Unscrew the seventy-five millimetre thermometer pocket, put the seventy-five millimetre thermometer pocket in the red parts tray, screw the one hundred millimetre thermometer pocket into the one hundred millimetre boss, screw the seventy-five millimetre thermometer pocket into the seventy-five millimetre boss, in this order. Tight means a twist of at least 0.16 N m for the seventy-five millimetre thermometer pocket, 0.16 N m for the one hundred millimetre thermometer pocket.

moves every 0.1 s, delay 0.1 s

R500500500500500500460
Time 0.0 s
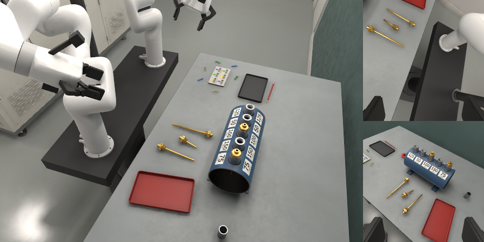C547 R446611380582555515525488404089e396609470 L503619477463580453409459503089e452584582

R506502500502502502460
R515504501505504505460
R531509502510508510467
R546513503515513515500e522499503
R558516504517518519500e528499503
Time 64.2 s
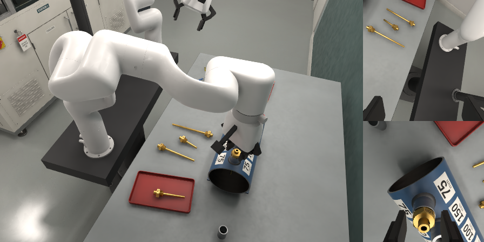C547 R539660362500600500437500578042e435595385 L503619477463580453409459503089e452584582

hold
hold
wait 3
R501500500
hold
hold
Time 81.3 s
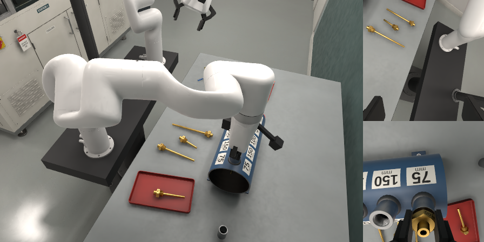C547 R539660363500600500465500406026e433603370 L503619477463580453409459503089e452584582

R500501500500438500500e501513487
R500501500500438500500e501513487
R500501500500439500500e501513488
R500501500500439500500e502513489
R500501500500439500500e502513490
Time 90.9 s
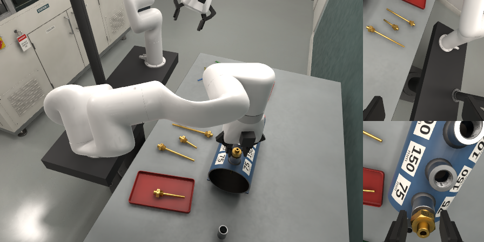C547 R539660362500600500600500493040e435615360 L503619477463580453409459503089e452584582

R500500500500561500500e496488509
R500500500500560499500e496487509
R500500500500562499500e496487510
R500500500500562500500e497487511
R500500500500561500500e498488512
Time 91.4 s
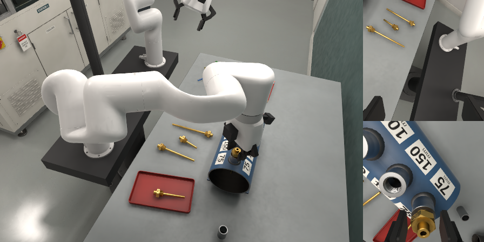C547 R539660363500600500539500408040e433609365 L503619477463580453409459503089e453584582

R500499500500561500500e498488512
R500499501500562499500e498488513
R500500501500561500500
R500500500500561500500
R500500499500561500500e500489514
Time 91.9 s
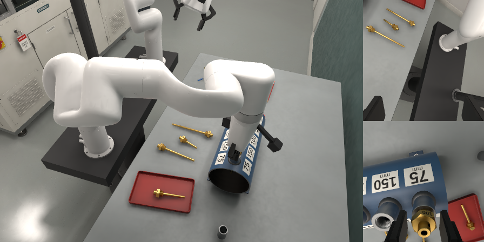C547 R539660363500600500437500422040e433602372 L503619477463580453409459503089e453584582

R500500500500561499500e500491513
R500501500500561499500e500491513
R500500500500562500500e501491514
R500499500500561500500e502492514
R500499499500561500500e502493513
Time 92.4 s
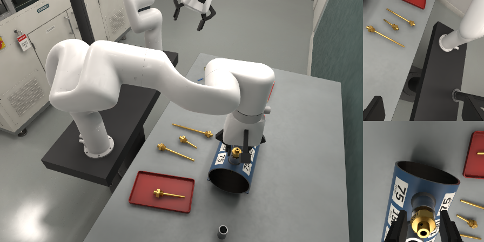C547 R539660363500600500402500520040e434597379 L503619477463580453409459503089e453584582

R500500500500558500500e501494512
R501500501500537500500
R500500500500515500500
hold
hold
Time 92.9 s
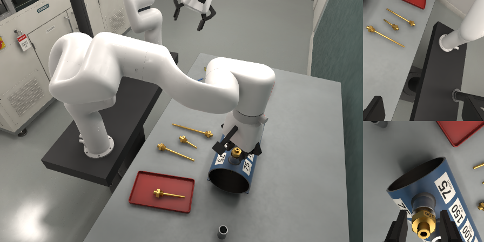C547 R539660362500600500435500576040e435595384 L503619477463580453409459503089e452584582

hold
R499500500500500500460
hold
R500500500
hold
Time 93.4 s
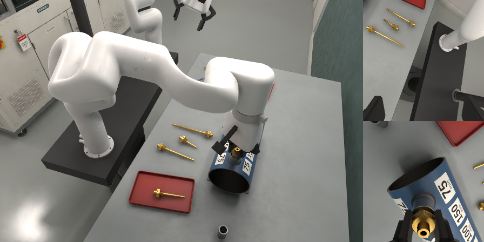C547 R539659362500600500435500576026e434595384 L503619477463580453409459503089e452584582

hold
hold
R500500500500487500500
R500500500500463500500
R500500500500446500500e498506488
R500500500500440500500e497508485
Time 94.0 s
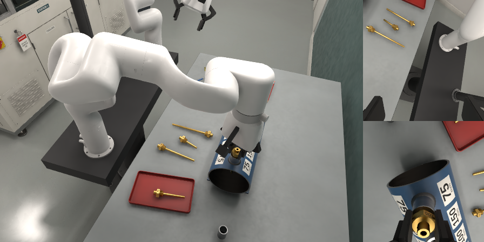C547 R539659362500600500420500559026e434595383 L503619477463580453409459503089e452584582

R500500500500439500500e498508485
R500500500500439500500e498508485
R500500500500439500500e498509485
R500501500500439500500e499510485
R500501500500438500500e499510485
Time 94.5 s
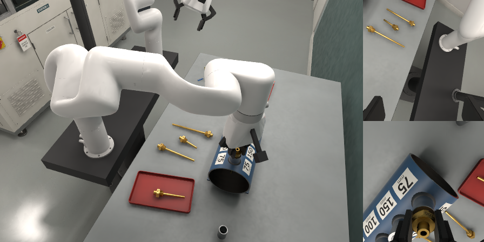C547 R539659362500600500410500457026e433600375 L503619477463580453409459503089e452584582

R500501500500439500500e500511486
R500501500500440500500e500512486
R500501500500439500500e501513486
R500501500500438500500e501513486
R500501500500439500500e502513488
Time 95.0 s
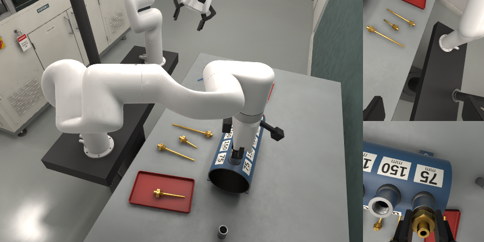C547 R539659363500600500496500400026e433605368 L503619477463580453409459503089e452584582

R500501500500439500500e502513489
R500501500500439500500e503513489
R500501500500439500500e503513490
R500501500500439500500e503513490
R500501500500438500500e504513491
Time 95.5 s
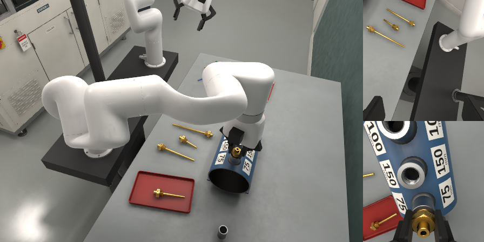C547 R539659363500600500587500450026e434612362 L503619477463580453409459503089e452584582

R500501500500438500500e504513492
R500501500500438500500e504512493
R500501500500439500500e504512493
R500501500500439500500e504512494
R500501500500439500500e503511494
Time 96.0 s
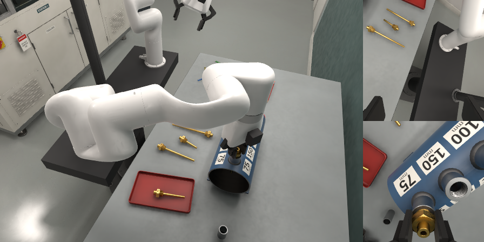C547 R539659363500600500584500555026e436618358 L503619477463580453409459503089e452584582

R500501500500452500500e502508496
R500501500500474500500e501504498
Re500502499
hold
hold
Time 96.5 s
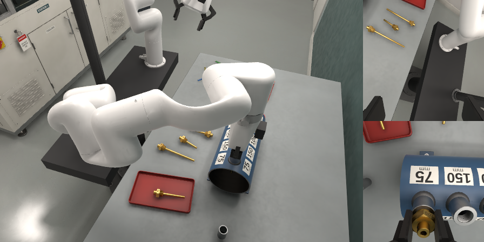C547 R539659363500600500533500594026e437621357 L503619477463580453409459503089e452584582

R500501500500500500514
hold
hold
hold
R500499500500513500500
